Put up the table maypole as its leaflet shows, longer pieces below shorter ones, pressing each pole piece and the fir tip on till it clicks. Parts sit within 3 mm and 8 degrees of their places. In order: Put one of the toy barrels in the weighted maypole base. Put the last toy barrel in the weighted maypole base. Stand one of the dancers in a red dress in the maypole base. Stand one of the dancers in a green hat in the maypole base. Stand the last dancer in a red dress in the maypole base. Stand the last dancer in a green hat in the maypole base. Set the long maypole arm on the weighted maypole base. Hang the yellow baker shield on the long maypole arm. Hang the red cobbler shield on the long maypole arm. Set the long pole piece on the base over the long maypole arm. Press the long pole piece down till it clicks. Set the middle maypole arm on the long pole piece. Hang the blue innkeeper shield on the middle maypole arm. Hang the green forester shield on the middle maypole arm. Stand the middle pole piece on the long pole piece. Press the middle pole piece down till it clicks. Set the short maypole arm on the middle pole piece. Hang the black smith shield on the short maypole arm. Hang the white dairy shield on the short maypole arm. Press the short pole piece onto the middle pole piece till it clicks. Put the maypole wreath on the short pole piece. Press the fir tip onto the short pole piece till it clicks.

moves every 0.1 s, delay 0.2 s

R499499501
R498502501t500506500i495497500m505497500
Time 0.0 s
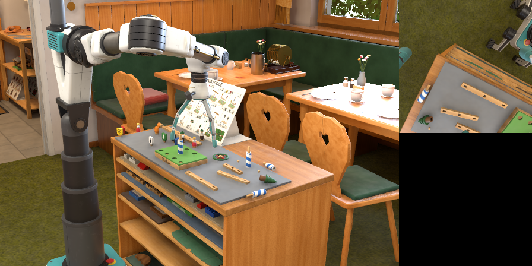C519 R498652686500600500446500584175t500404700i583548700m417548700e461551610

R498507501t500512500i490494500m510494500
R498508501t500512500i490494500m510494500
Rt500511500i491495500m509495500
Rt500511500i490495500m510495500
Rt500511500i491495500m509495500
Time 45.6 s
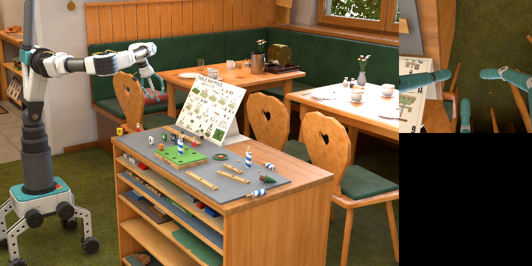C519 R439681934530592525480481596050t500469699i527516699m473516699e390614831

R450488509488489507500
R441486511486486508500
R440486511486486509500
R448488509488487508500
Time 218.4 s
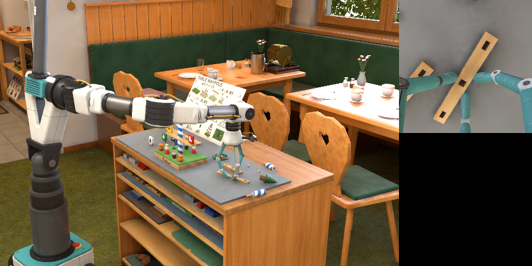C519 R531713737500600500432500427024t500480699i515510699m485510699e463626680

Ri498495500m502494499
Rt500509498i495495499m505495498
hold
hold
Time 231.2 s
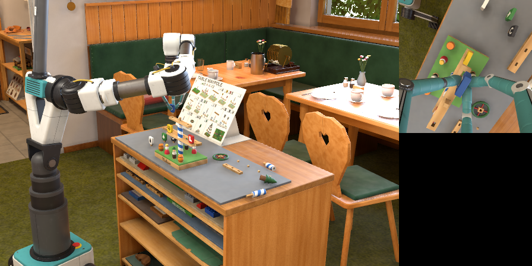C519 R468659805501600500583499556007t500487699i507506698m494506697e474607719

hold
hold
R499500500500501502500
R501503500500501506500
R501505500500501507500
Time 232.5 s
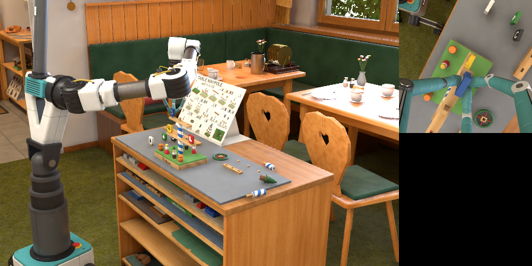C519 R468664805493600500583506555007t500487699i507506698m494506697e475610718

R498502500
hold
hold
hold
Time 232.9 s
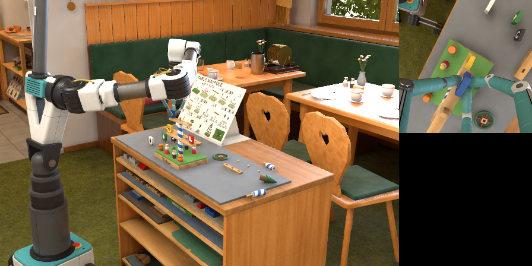C519 R468665805493600500583506555007t500487699i507506698m494506697e475611718

Rt500503499i499498499m501498500
Rt500501500i500500501m500500501
Rt500499500i501500500m499500500
Rt500498500i502501500m498501500
Rt500498500
Rt500497500i503501500m497501500
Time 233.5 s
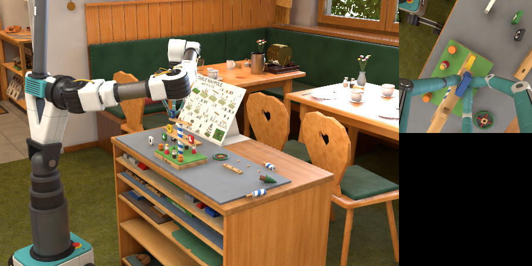C519 R468665805493600500583506555009t500485699i507507698m494507698e475611718

Rt500494500i508504501m492503501
Ri509503501m491503501
Rm492503501
Ri504501501
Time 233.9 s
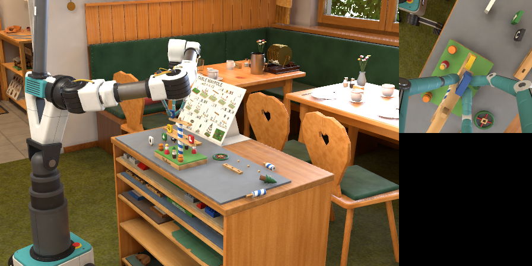C519 R468665805493600500583506555021t500480699i513509699m488509698e475611718

hold
Rm498500500
R499493500
R499483500
R497472504499509499500
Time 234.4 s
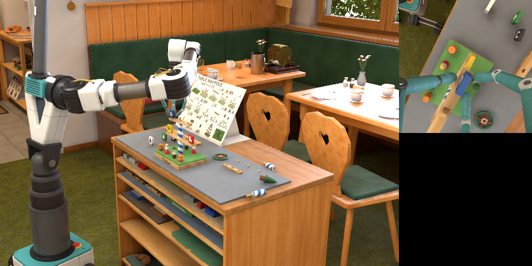C519 R468665805493600500583506555030t500478699i518511700m482511699e475611718

R495464510498524499500
R491464521497540499500e498479523
R487469534497551499500e497477533
R483480543497556498500e497479539
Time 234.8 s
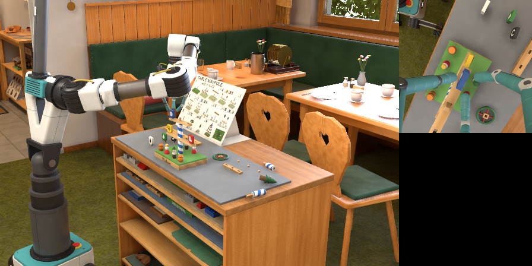C519 R468657806494600500590506543030t500478699i518511700m481511699e474606722

R481491549497559498500e495483545
R481502550497559498500e495489545
R482512550498560498500e495493543
R483521547498560498500e494499539
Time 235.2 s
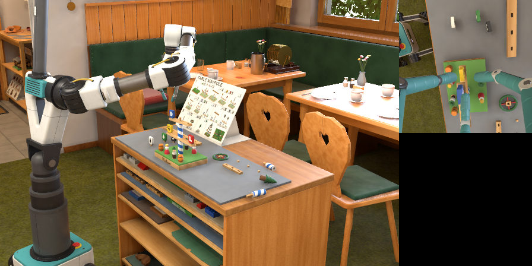C519 R463651820495600499598505481030t500478699i518511700m481511699e473600737

R484529543499560498500e495502536
R485536538499560498500e496507530
R487542533499560498500e497511526
R489546528499560499500e498514524
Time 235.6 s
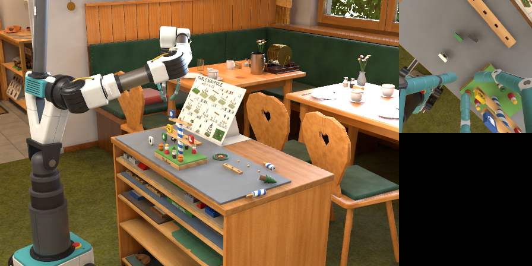C519 R458658835497600499565502424030t500478699i518511700m481511699e471599750

R491548523499560499500e498513520
R492550518499560499500e499516517
R494552514500559498500e500517514
R495552510500558498500
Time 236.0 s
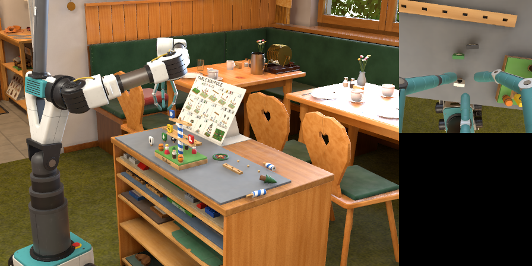C519 R455674845498600499503499400030t500478699i518511700m481511699e470603758

R496551507500556498500
R496545504500549499500
R497537502500538499500
R498526500500526499500
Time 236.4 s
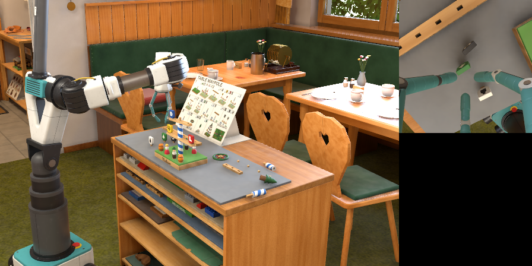C519 R454691848499600500442499418030t500478699i518511700m481511699e470609761

hold
hold
hold
hold
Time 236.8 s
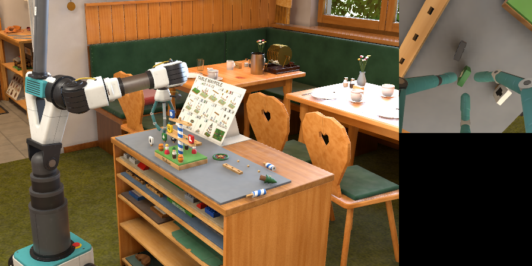C519 R454699848500600500422500438030t500478699i518511700m481511699e470611762

hold
R497509500
R496518499500499500500
R496523499
R498521500
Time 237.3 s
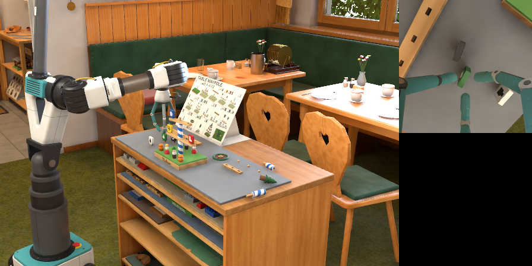C519 R454701848500600500421500438030t500478699i518511700m481511699e470612762

R498514500
R499507500
hold
hold
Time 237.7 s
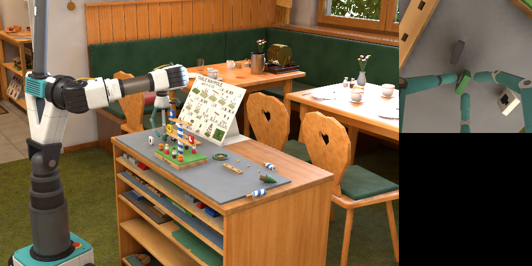C519 R453708848500600500422500438030t500478699i518511700m481511699e470615763

hold
Rt500505501i495497500m504498501
Rt500509501m508495501
Rt500505500i495497500m504498500
Rt500504500i496497500m505497500
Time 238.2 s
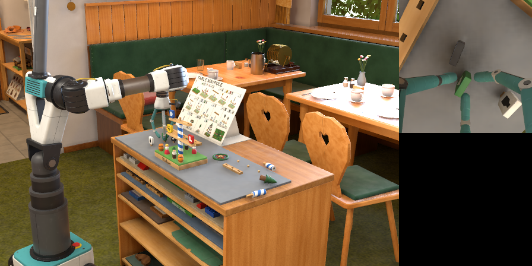C519 R453708848500600500422500438025t500481700i516510700m483510700e470615763

Rt500506498i493496498m506497498
Rt500509497i491494496m510495496
Rm507495497
Ri496495499m503495499
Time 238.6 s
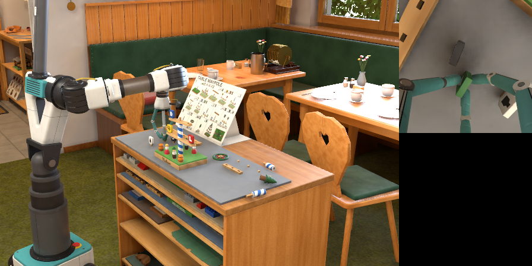C519 R453708848500600500422500438012t500487700i510507699m490507699e470615763

Rt500507498i497495499m501494499
Rt500508498i498494499
Rt500507498
Ri500495499m500495499
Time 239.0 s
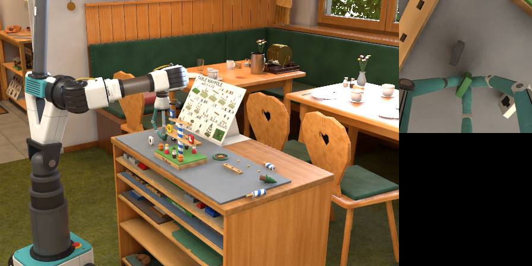C519 R453708848500600500422500438008t500488699i507506698m493506698e470615763

R499497500t500505499i502497500m497497501
R500489500t500504499i500498500m500498500
R502478500
R511463499t500504499i500498500m500499500e500483492
